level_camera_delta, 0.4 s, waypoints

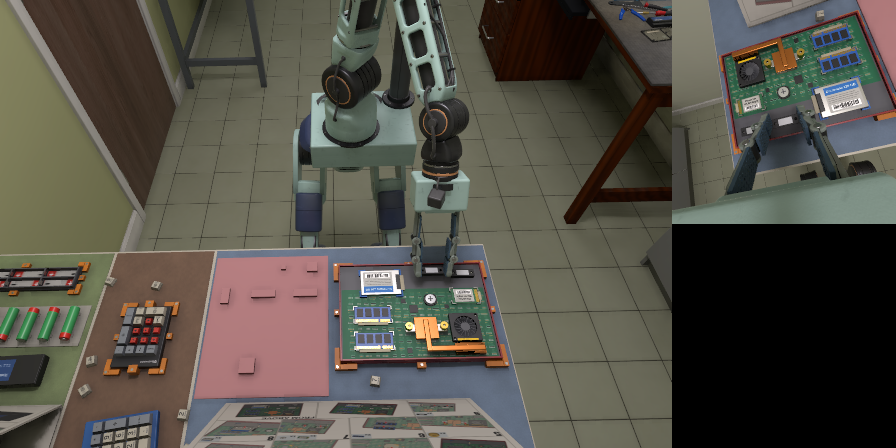R 178 743 455, 1 87 -49, -100 0 -1, 45. Base. Camera 1648, -1 80 60, 100 2 0

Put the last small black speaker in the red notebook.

R500506500500500500491 B500500500
